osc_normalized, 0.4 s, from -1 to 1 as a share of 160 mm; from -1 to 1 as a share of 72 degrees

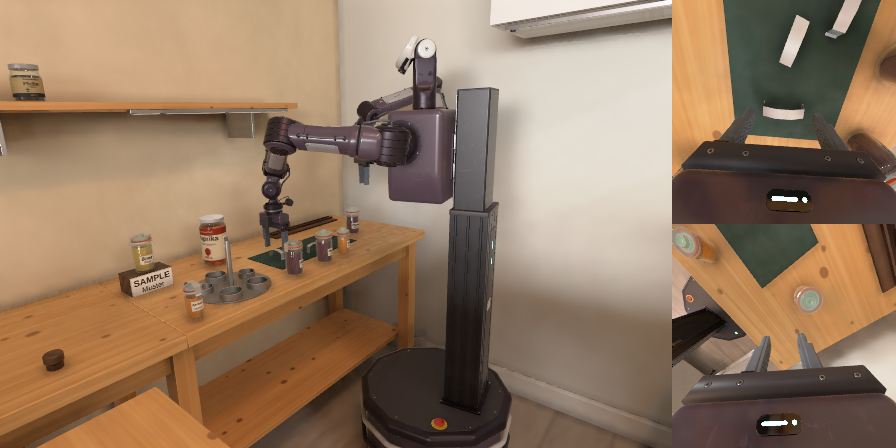R 390 -254 235, 0 -1 -100, 76 -65 0, 38. L 550 150 52, -1 0 -100, -99 17 1, 83. Base. Camera -374 1272 494, 50 -83 -25, -86 -50 -3

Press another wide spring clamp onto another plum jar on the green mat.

[0.002, 0.001, -0.001, 0.000, 0.000, 0.000, 0.31, 0.003, 0.005, -0.159, 0.000, 0.000, 0.000, -0.51, 0.000, 0.000, 0.000]
